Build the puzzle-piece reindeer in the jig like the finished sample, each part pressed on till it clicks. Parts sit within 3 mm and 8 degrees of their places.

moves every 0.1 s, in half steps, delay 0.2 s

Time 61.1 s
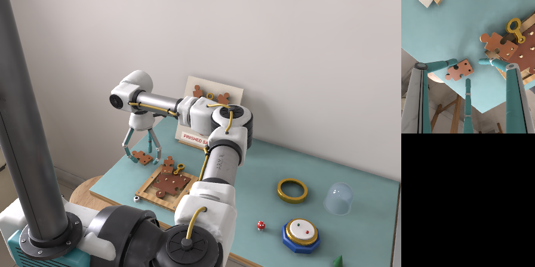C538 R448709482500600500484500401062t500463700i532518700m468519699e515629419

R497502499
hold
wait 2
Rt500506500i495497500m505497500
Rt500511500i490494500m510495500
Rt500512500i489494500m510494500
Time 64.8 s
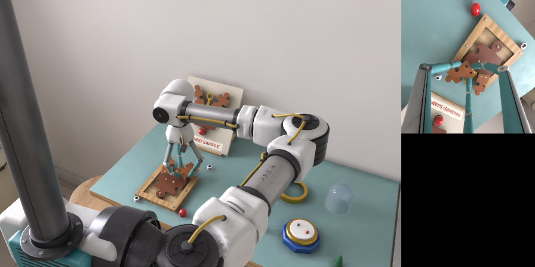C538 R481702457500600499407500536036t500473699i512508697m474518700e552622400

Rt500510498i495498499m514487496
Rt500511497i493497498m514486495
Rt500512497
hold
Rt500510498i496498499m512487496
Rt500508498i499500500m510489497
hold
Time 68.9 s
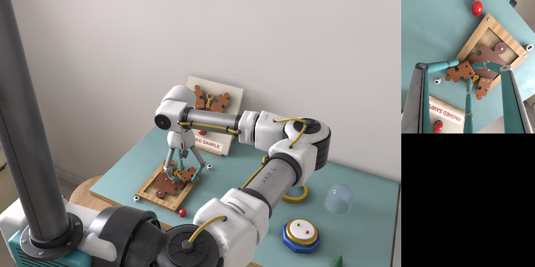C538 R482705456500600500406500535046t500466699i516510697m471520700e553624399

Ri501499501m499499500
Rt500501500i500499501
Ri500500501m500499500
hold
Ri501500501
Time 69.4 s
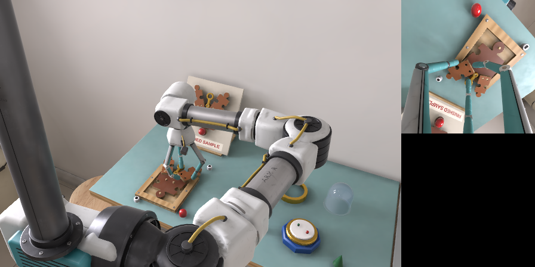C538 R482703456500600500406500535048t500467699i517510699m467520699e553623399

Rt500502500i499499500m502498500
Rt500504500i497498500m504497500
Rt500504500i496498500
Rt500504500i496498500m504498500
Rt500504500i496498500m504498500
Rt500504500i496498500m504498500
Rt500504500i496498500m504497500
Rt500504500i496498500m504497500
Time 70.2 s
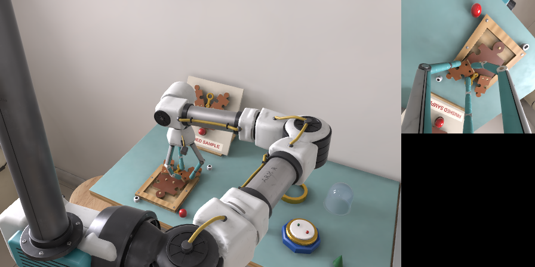C538 R482703456500600500406500535036t500473699i512507699m473516699e553623399

Rt500504500i496498500m504498500
Rt500504500i496498500m504498500
Rt500504500i496498500m504498500
Rt500504500i501500500m504498500
Rt500504500i501500500m504498500
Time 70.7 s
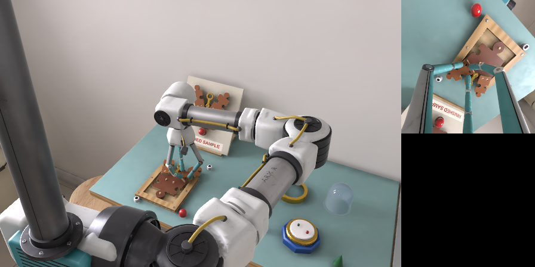C538 R481703456500600500406500535022t500479699i506504699m479512699e553623399

Rt500504500m504498500
Rt500504500m504498500
Rt500504500m504498500
Rt500504500m504498500
Rt500504500m503497500
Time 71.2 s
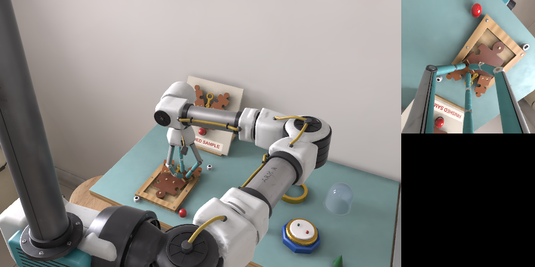C538 R482703456500600500406500535013t500486699i507504700m485509699e553623399

Rt500504500m503497500
Rt500504500m504498500
Rt500504500m504498500
Rt500504500m504498500
Rt500504500m504498500
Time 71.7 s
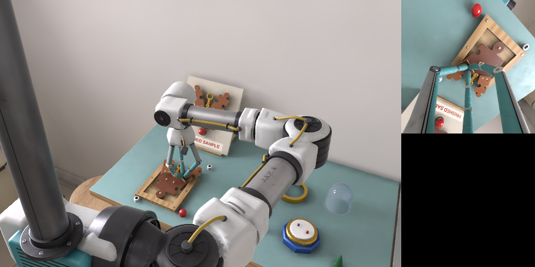C538 R482703456500600500406500535003t500493699i507504700m491505699e553623399

R499500503t500503500m504498500
R498504505m504497500
R498514505t500505498i494496497m505496497
R496522501i493495498m506496497
R497526499
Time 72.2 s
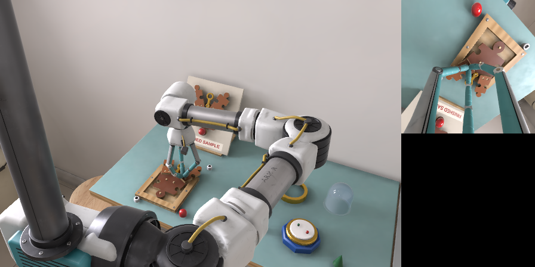C538 R482703457500600500406500535000t500496700i507505700m495504700e553623399

R497532499t500509497i490493496m510493496
R497536499t500512496i485491494m514491494
R497538499
hold
R497536499i486492495
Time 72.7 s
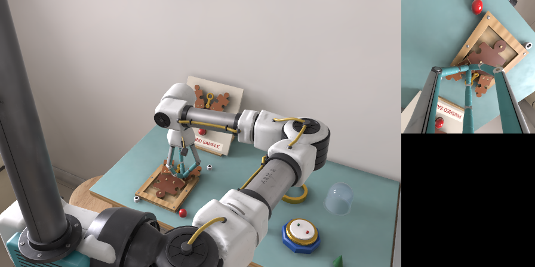C538 R482704457500600501406500535000t500496699i505503698m495504699e552624400

R497524499
R497512499
R497506499e505496496
R497502497
hold
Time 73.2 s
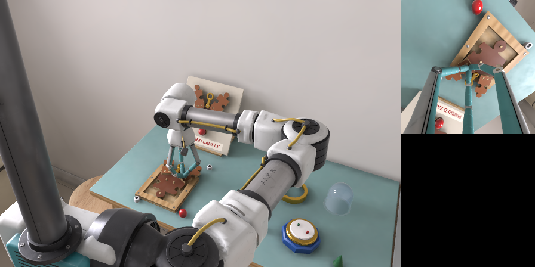C538 R482704457500600500406500535000t500496699i505503699m496503699e552624400

hold
hold
R497490497t500508496i490494495m510494495
R492476497t500492500i505502499m495502499
R476458488500502500500t500473501i521512501m478512501
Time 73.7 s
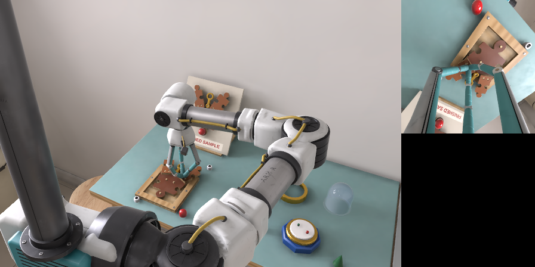C538 R482704457500600500406500535000t500496699i505503699m496503699e552623400

R454446477500504500500t500468501i527515501m473515501
R420448463500506500500
R393458453499510498500
R368478441499512498500e432480545
R359496438500512500500
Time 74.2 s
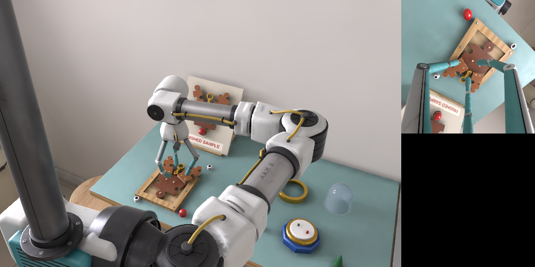C538 R473695453500600500407500538059t500463700i531518700m469518700e547618403

R366516440500510500500
R387530449500510500500
R420536463
R452536478
R478528487499502503500
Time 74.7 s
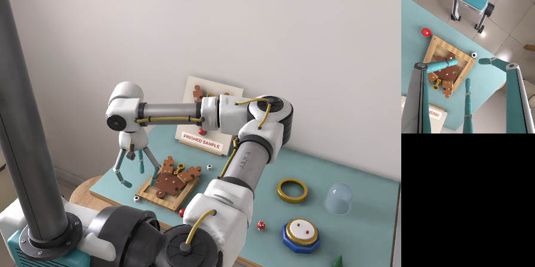C538 R447696442501600500411501545061t500463700i532518699m468518700e533617412

R491520493
hold
R497504499
hold
hold
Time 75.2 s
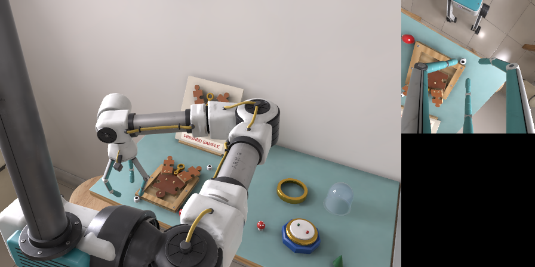C538 R441702439500600500412500547061t500463700i532518699m468518700e529621414

hold
R497498499
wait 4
R499508498
R499518498
R499528498
R498532501502500499500
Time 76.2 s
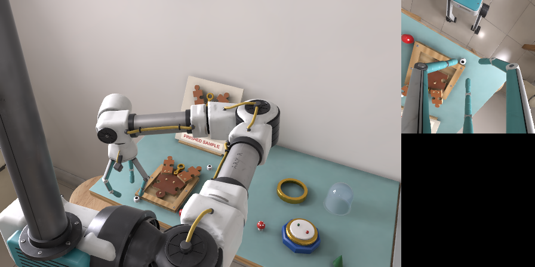C538 R441703440500600500412500547061t500463700i532518699m468518700e529622414

R498528501
R497524499
R499516498
R499510498
R499504498
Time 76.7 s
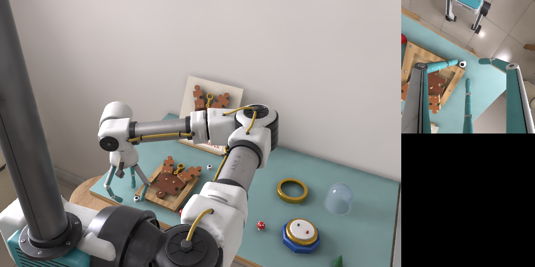C538 R441709440500600500412500547061t500463700i532518699m468518700e529626414

hold
R497500499
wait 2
Rt500506500i495498500m505497500
Rt500511500i490495500m510494500
Rt500512500i490494500m510494500
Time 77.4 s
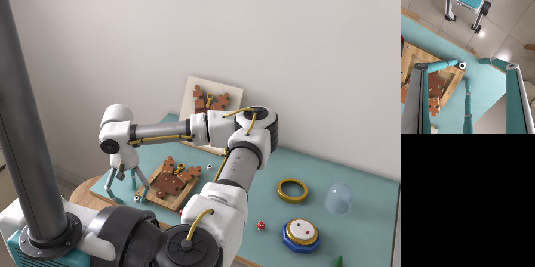C538 R441710440500600500412500547061t500463700i532518699m468518700e529626414

Rt500512500i490494500m511494500
Rt500502499i497499499m503498499
Rt500506498i492495498m508495498
Rt500511497i487492496m513493496
Rt500512497i486492496m514492496
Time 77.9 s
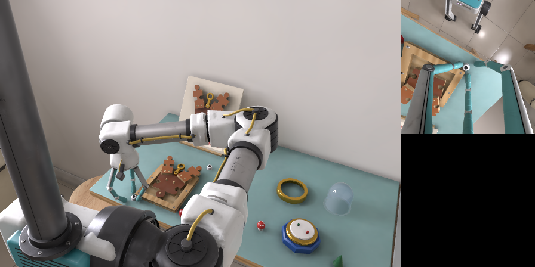C538 R441710440500600500412500547031t500478699i520512699m481511699e529626414

Rt500498502i502502502m497502502
Rt500497502i501501502m498501502
Rt500502500i496497499m504498499
Rt500499501i503501501m497502501
Ri504502501
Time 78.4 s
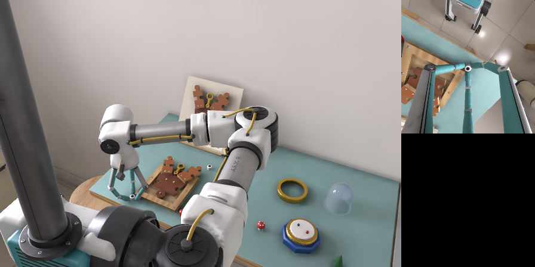C538 R441710440500600500412500547020t500483699i514508699m487508699e529626414

Rt500497501i505503502m494503502
Ri502501501
Rm499500500
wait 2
Rt500506500i495498500m505498500
hold
Rt500506500i495497500m505498500
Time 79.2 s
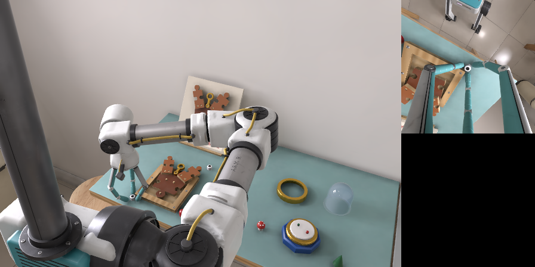C538 R441710440500600500412500547025t500481700i516509700m484509700e529626414

Rt500505500i495497500m505497500
Rt500503498i496497498m504497498
Rt500507497i490494496m509494496
Rt500511496i485491494m513492494
Rt500511496i486492494
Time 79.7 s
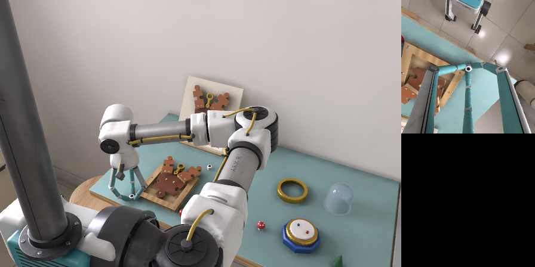C538 R441710440500600500412500547014t500487700i513508700m488507700e529626414

R497494499
R497484499i486491494e500486500
R500468500m513494495
R504452500
R520440507
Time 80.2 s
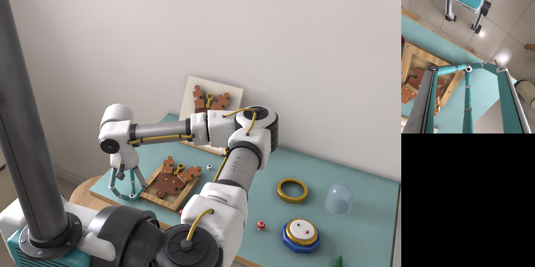C538 R441709440500600501412500547012t500488699i511508699m489506699e529624414

R542432518
R572438529
R603450541
R620478546
R622506550e573506456
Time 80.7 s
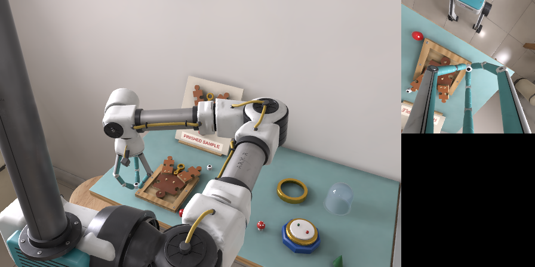C538 R450696443500600501412500547012t500488699i512508699m489506699e538618409

R601530541499500498500e555518465
R570540528e539520474
R536538515
R513530506
R503518501t500509497i487490494m513494495
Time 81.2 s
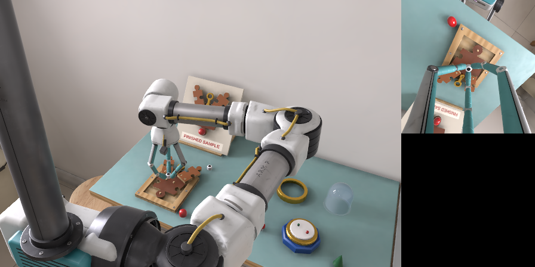C538 R473699452500600500412500547012t500488699i512508699m489506699e549620402

hold
hold
R497500499
hold
hold
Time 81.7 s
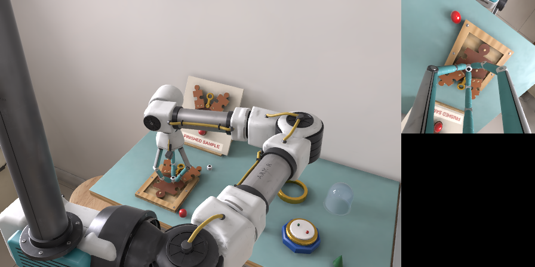C538 R474703452500600500412500547012t500488699i512507699m490507699e549622402

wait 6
R499498498
R500500500i485491494
R500500500499500503500
R500504500
R497506499
